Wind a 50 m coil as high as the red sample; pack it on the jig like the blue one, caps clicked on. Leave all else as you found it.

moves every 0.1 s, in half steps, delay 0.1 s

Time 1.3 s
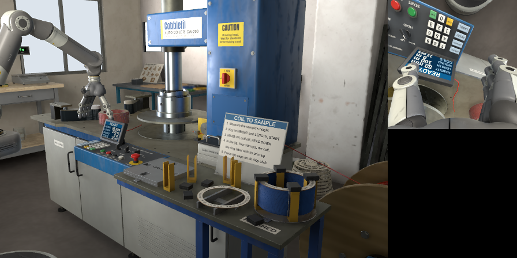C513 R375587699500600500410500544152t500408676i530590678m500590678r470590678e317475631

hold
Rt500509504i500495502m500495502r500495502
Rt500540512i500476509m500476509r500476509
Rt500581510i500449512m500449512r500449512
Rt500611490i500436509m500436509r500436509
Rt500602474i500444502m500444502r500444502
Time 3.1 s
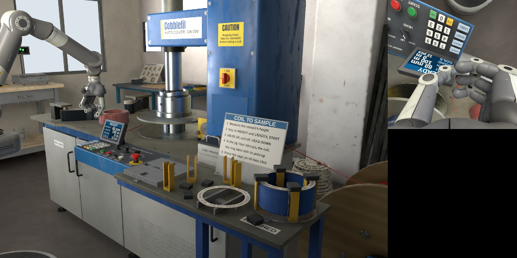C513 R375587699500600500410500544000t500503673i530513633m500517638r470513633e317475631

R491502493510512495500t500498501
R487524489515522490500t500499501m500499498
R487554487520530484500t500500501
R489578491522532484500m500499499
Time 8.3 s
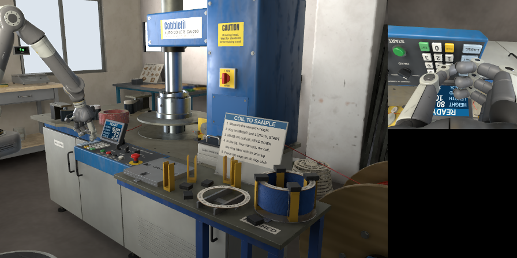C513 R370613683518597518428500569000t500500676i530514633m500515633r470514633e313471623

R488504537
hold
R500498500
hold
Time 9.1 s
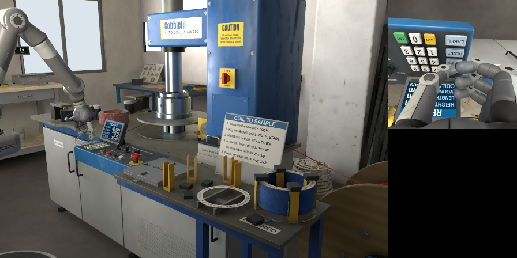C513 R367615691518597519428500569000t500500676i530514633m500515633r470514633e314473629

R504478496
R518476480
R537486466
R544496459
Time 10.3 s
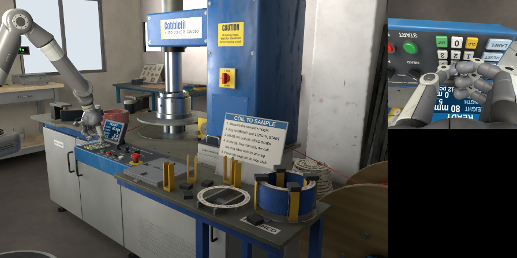C513 R382616677518597519428500569000t500501676i530514633m500515633r470514633e321474622

R462486462
R455496454
R459508456
R475522474
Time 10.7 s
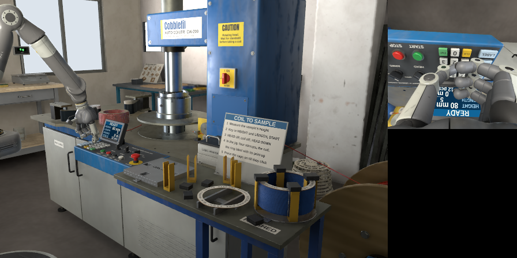C513 R375613670518597519428500569000t500500676i530514633m500515633r470514633e314470616

R491528493
R500506500
R504478498
R520480480
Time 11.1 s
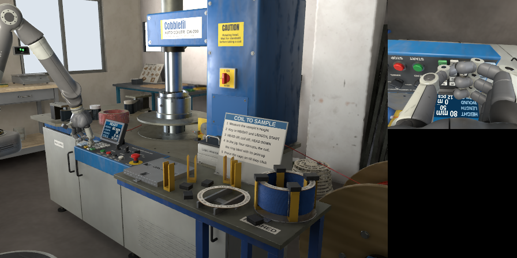C513 R372616667518597519428500569000t500501676i530514633m500515633r470514633e314470616

R537496466
R528518475
R509526491
R500504500
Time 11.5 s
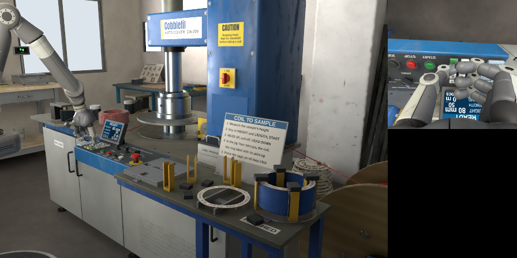C513 R377615662518597519428500569000t500500676i530514633m500515633r470514633e316470613

R504478498
R529476485
R555486470e515504492
R568500461e532510495
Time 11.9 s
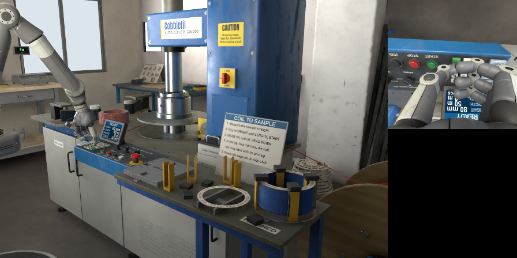C513 R380613660518597519428500569000t500500676i530514633m500515633r470514633e316470612

R563506463
R538504478
hold
hold
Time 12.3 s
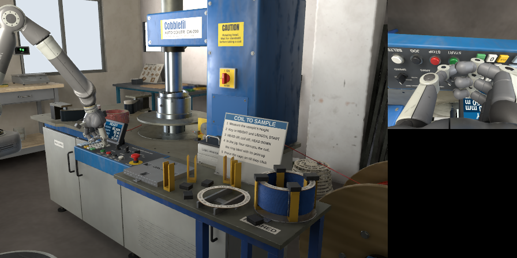C513 R392613653517597519428499569000t500500676i530514633m500515633r470514633e322472611

hold
R500516500
R500528500
R500508500
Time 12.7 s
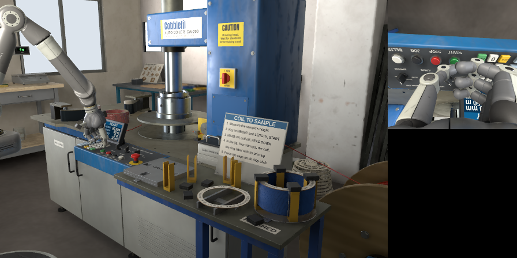C513 R392615653518597519428500569000t500500676i530514633m500515633r470514633e323473611

R498476500
R496466498
R495464494
R493452491
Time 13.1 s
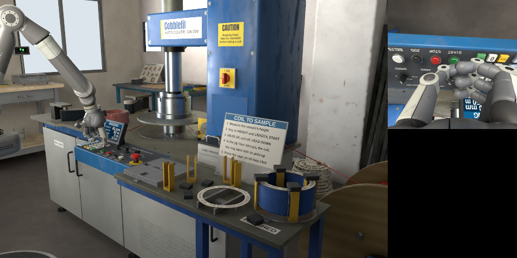C513 R392612653518597519428500569000t500500676i530514633m500515633r470514633e321472610

R489438489
R489444491
R495464494
R500484496
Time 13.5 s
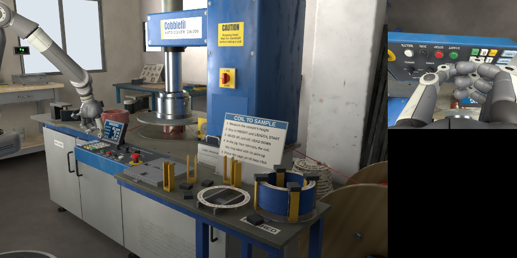C513 R390600651518597519428500569000t500500676i530514633m500515633r470514633e310468607

R500496498
hold
hold
hold
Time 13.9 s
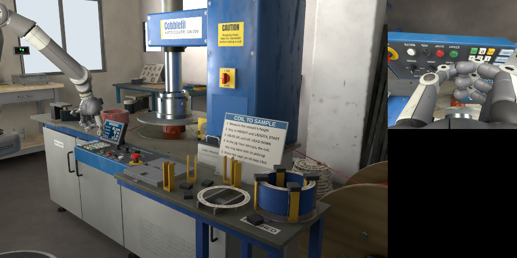C513 R390598650518597519428500569000t500500676i530514633m500515633r470514633e308467607

Rt500497501i500501502m500500502r500501502
Rt500479507i500508520m500508520r500508520
Rt500453510i500534542m500534542r500534542
Rt500429504i500563541m500563541r500563541
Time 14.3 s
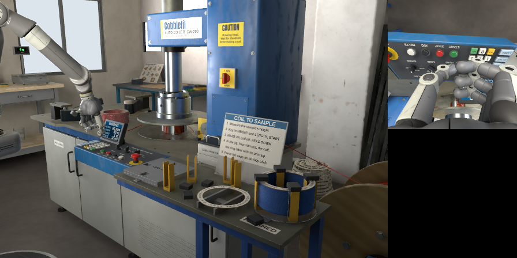C513 R390598651518597519428500569000t500496678i530516639m500516639r470516639e309468607

Rt500435497i500565522m500565522r500565522
Rt500455493
Rt500469491m500516498
Ri500505499m500504499r500505499
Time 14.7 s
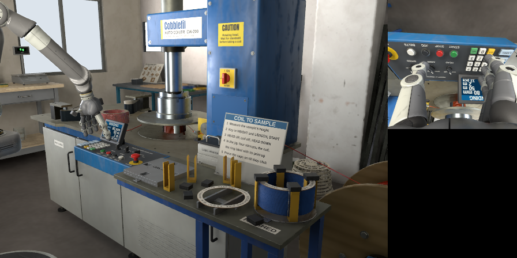C513 R390598651518597519428500569139t500424682i530586679m500586679r470586679e309468607

hold
Rt500496498
hold
hold
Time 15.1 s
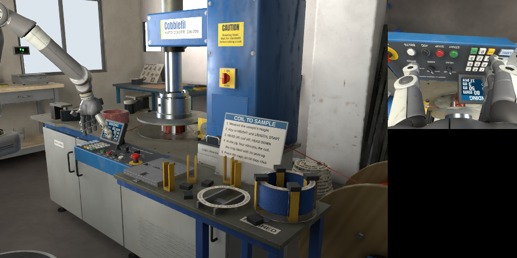C513 R390598651518597519428500569152t500408677i530591678m500590678r470591678e309468607

R500482500t500507500i500492500m500493500r500492500
R500460500t500512500i500487500m500489500r500487500
R500432500498500500500m500489499
R498410502496500502500t500508499i500490499m500490499r500490499
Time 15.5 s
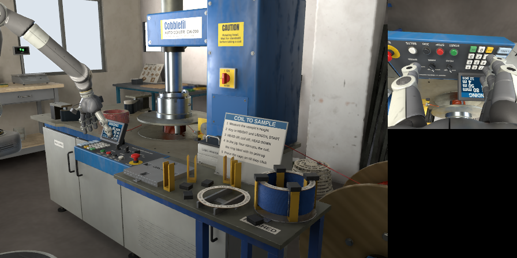C513 R390594651518597519428500569145t500415677i530583679m500583679r470583679e306467606

R489404511496500504500t500507499i500489499m500490499r500489499
R476412521495500507500t500507499i500489500m500488500r500489500
R452440541495500507500t500507499i500488500m500488500r500488500
R432470557494500505500t500507499i500487500m500487500r500487500
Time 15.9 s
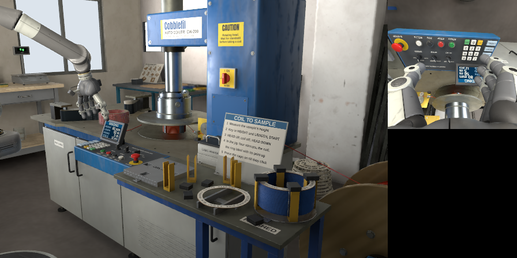C513 R387575653515598516428500569121t500424676i530569678m500569678r470569678e295465604

R419492567494500505500t500508500i500488500m500488500r500488500
R417498567495500507500t500509500i500488500m500488500r500488500
R417500567495498507500t500510500i500488500m500488500r500488500
R417500567495498507500t500511500i500488500m500488500r500488500
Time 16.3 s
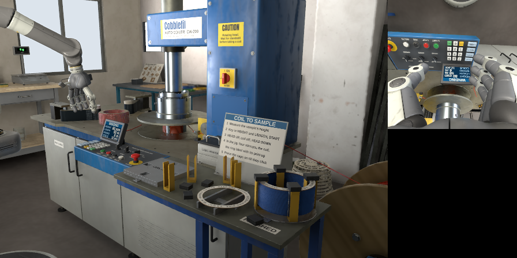C513 R370571666512599512428500569098t500433676i530554678m500554678r470554678e288465604

R417500567495500507500t500511500i500488500m500488500r500488500
R419500567497500506500t500511500i500488500m500488500r500488500
R419500567497500506500t500511500i500495500m500495500r500495500
R417500567497500506500t500512500i500495500m500495500r500495500
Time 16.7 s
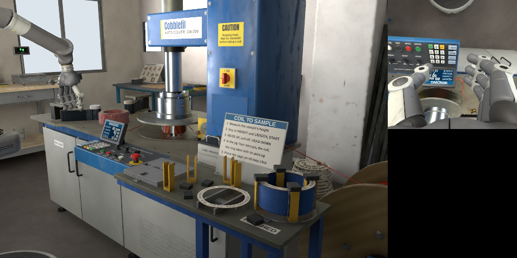C513 R351571681508599508428500569071t500445676i530539678m500539678r470539678e287465605

R417500567497500506500t500512500i500496500r500496500
R419500567494498505500t500512500i500497500m500497500r500497500
R419500567495498507500t500502500i500498500m500498500r500498500
R419500567497500506500t500508498i500495499m500494499r500495499
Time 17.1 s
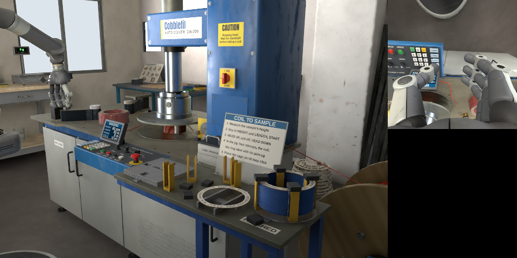C513 R332571696505600504428501569053t500458676i530534678m500535678r470534678e291465610

R422500562496500504500t500501500i500499500m500499500r500499500
R429504556496500504500t500507499i500497500m500497500r500497500
R456512537t500502501i500502501m500502501r500502501e529508529
R480520518i500502500m500502500r500502500e522506516
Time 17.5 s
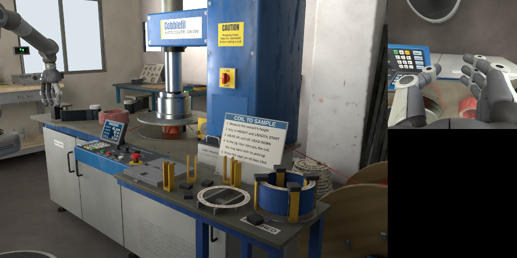C513 R315571710501600500428501569046t500462675i530532678m500532678r470532678e298467619

R494514505
hold
R500500498500500502500
R502500498
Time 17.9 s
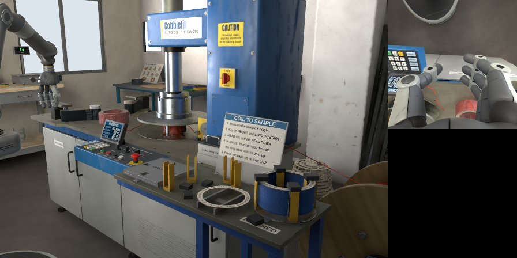C513 R312574712501600500428501569046t500464676i530534678m500533678r470534678e301468621

hold
hold
B500500499
B500500495
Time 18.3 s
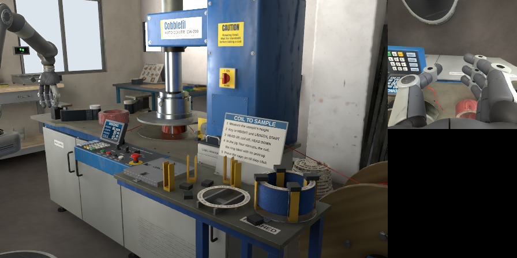C513 R312574712500600500428500569046t500464676i530534678m500534678r470534678e301468621

B500500489
B500500483
B500500478
B500500473
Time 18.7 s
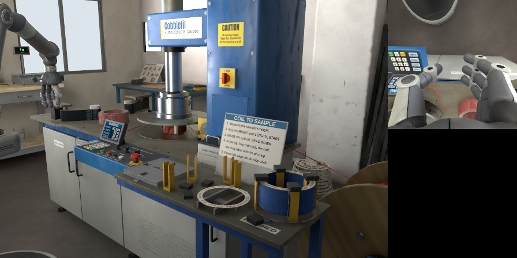C513 R316574711500600500430500571046t500464676i530534678m500534678r470534678e302468620

R502500500 B500500468
B500500463
B500500458
B500500454
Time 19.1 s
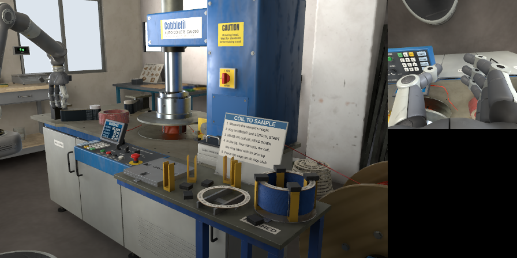C513 R328574707500600500437500578046t500464676i530534678m500534678r470534678e305468618

B500500449
B500500445
B500500442
B500500438
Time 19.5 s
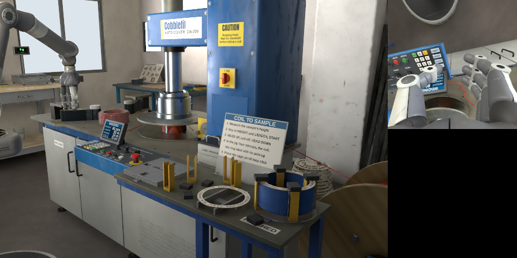C513 R346574698500600500450500587046t500464676i530534678m500534678r470534678e310468614

B500500434
R502500498 B500500431
B500500428
B500500425
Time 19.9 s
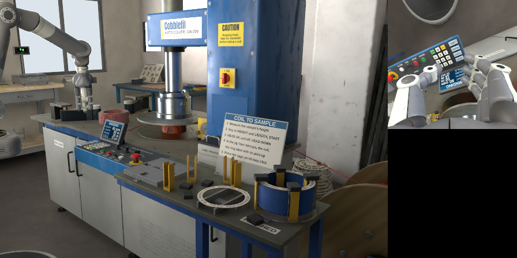C513 R367574682500600500469500595046t500464676i530534678m500534678r470534678e314468607

B500500423
B500500421
B500500419
B500500418
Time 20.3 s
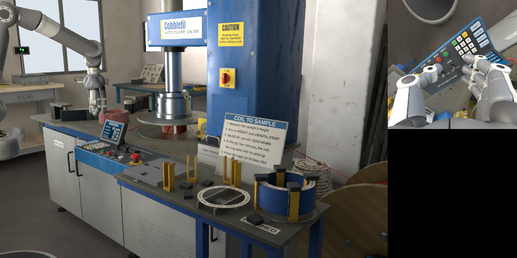C513 R387574658500600500492500600046t500464676i530534678m500534678r470534678e318468598

B500500417
B500500417
B500500416
B500500416
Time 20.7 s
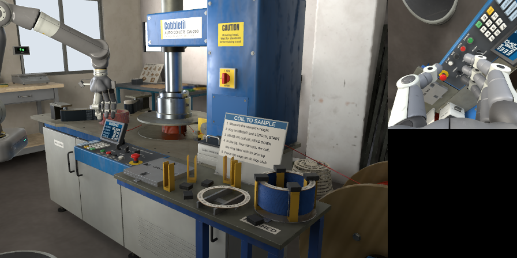C513 R402574629500600500518500598046t500464676i530534678m500534678r470534678e320468588

B500500416
B500500417
B500500418
B500500420
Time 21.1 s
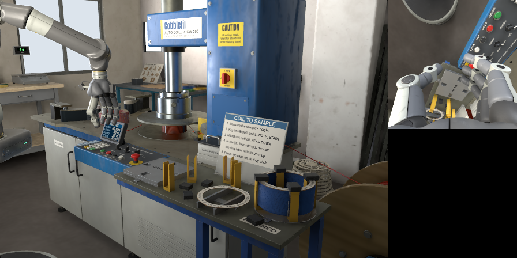C513 R409574595500600500543500590046t500464676i530534678m500534678r470534678e319468578

B500500421
B500500423
B500500427
B500500429
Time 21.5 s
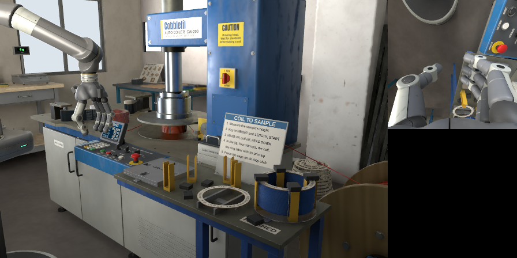C513 R407574564500600500563500577046t500464676i530534678m500534678r470534678e315468568

B500500431
B500500435
B500500439
B500500443
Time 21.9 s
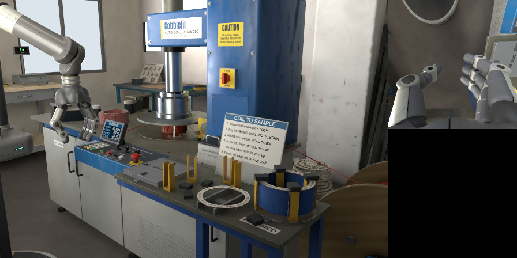C513 R399574537500600500578500562046t500464676i530534678m500534678r470534678e311468561

B500500447
B500500451
B500500455
R500498502 B500500459
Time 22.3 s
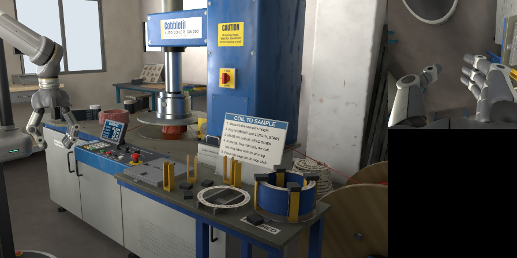C513 R389574518500600500588500548046t500464676i530534678m500534678r470534678e306468557

B500500464
B500500470
B500500475
R502500500 B500500480
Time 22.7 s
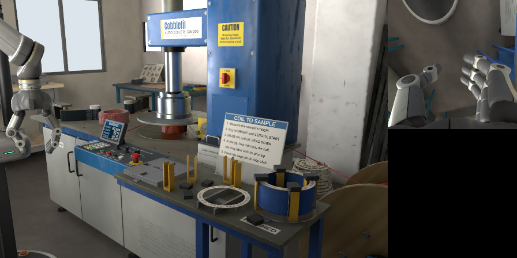C513 R381574506500600500593500538046t500464676i530534678m500534678r470534678e302468554

B500500485
R500500502 B500500490
R500500502
B504500504
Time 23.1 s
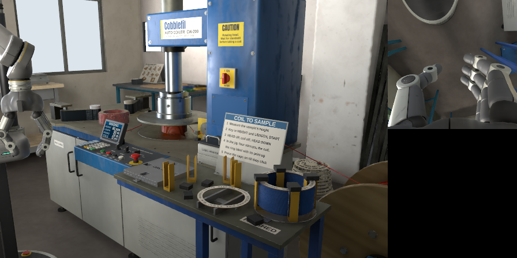C513 R377574501500600500594500533046t500464676i530534678m500534678r470534678e301468553

B512500514
B522500525
B531501536
R502502500 B539502546
